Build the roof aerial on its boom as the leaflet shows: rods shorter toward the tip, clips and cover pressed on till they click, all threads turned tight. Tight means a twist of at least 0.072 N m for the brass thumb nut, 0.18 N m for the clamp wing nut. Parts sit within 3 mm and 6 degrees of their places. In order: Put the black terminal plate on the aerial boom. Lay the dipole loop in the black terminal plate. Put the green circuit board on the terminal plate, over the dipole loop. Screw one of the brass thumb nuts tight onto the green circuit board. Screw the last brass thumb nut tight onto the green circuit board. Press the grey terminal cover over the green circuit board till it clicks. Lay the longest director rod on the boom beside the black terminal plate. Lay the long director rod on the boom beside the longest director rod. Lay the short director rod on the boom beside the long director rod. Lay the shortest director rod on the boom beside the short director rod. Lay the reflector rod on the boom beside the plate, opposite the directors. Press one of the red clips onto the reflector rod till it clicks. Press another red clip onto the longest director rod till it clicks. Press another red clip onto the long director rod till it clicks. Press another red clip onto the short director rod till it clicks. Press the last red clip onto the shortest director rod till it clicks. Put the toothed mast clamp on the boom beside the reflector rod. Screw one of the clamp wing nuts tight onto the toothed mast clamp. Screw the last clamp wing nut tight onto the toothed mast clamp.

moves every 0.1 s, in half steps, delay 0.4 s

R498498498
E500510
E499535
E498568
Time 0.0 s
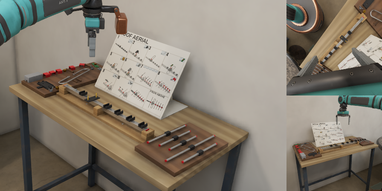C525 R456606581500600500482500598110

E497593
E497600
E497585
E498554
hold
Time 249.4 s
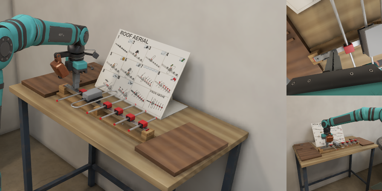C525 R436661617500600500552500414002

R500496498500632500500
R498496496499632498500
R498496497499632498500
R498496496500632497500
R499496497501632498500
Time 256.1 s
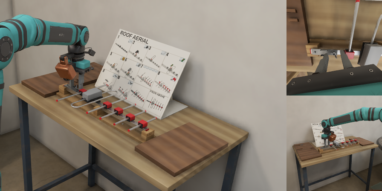C525 R436661618500600500589500454038

hold
hold
hold
hold
R499498498500546500500
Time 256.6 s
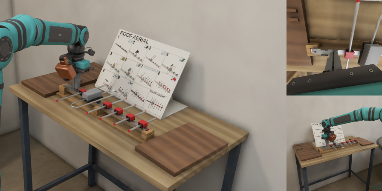C525 R436661617500600500589500454002

R499498498500592500500
R499498498500624500500
R499498499500630500500
R500498497500632500500
R499498497500632500500
R498498498500632500500
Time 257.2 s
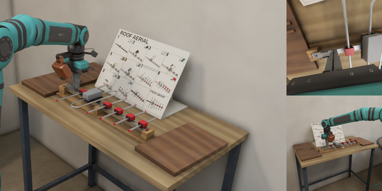C525 R436661617500600500568500426002

R498498498500632500500
R500498498500632500500
R499498498500632500500
R499498498502632499500
R498498496501632499500
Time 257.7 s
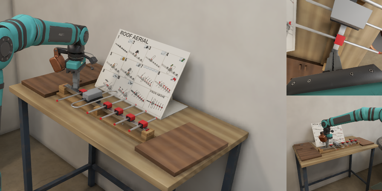C525 R436661618500600500470500405002

R498498496501630498500
R499498497500630500500
R498498498500632500500
R498498498500632500500
R498498499500632500500
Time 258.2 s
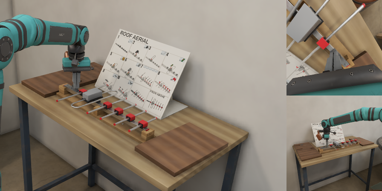C525 R436661618500600500402500478002

R497498499500632500500
R497498497500632500500
R497498498500632500500
R499498497500632500500
R499498498498632500500
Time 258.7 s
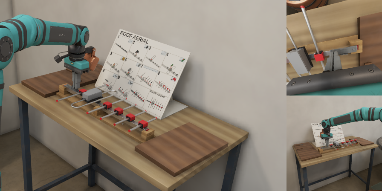C525 R437661617499600500432500573002

R498498498498630500500
R498498498500630500500
R497498499500632500500
R497498499500632500500
R499498499500632500500
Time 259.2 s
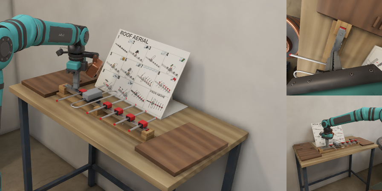C525 R437661617500600500529500596002

R498498499500624500500
R499498497500586500500
hold
hold
R500498498500502500500
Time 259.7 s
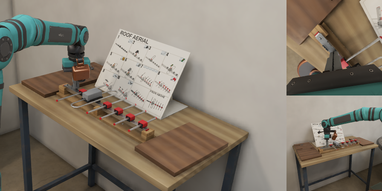C525 R436661617500600500597500523002

hold
hold
R498498498500500500536
hold
hold
hold
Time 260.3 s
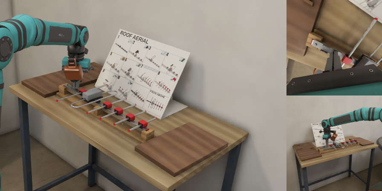C525 R436661617500600500600500496002

R500496498500492500500
R500496498500456500500
R500496498500416500500
R498496498500388500500
R498498498500378500500
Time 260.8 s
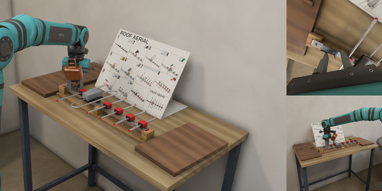C525 R436661617500600500600500496038

R498498499500376500500
R498498499501376498500
R497496497501376499500
R498496497502376499500
R498496496500376500500
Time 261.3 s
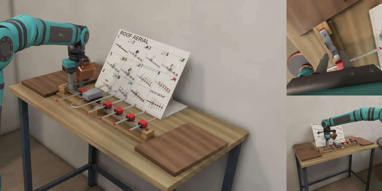C525 R436661617500600499578501563038

R500498498500376500500
R498498498500376500500
R498498498502376500500
R499496497502378501500
R499496497500378500500
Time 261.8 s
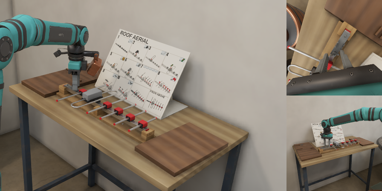C525 R436661617500600500490500600038

R499496499500376500500
R499498498500384500500
R499498498500420500500
R500498498500462500500
hold
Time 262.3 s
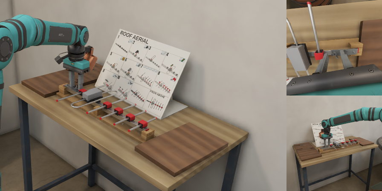C525 R436661617500600500412500548038

R498496498500500500462
hold
R498496498500500500500
hold
hold
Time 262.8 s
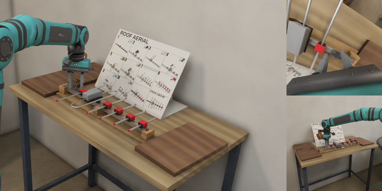C525 R436661617500600500400500504038

hold
hold
hold
hold
hold
R498498498500540500500
